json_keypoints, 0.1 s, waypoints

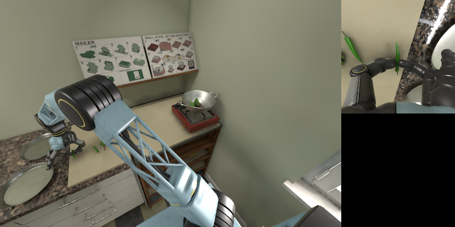R 682 490 48, -2 7 -100, -19 98 7, 4, tips 0 -17 157, 30 113 166, 0 11 160, -30 115 165. Camera 17 165 725, 70 -35 -63, -45 -89 0
{"arm": {"points": [684.1, 481.6, 168.0, 684.5, 478.4, 47.4, 679.9, 502.3, 49.2], "thumb": [0.0, -17.0, 157.4], "index": [30.3, 113.3, 166.0], "middle": [0.0, 10.7, 159.8], "ring": [-30.3, 115.1, 165.0]}}

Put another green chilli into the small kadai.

{"arm": {"points": [684.0, 480.8, 175.7, 683.8, 479.7, 55.3, 680.0, 499.3, 56.8], "thumb": [0.0, -14.5, 156.0], "index": [30.3, 112.7, 166.1], "middle": [0.0, 6.3, 157.6], "ring": [-30.3, 113.5, 165.8]}}
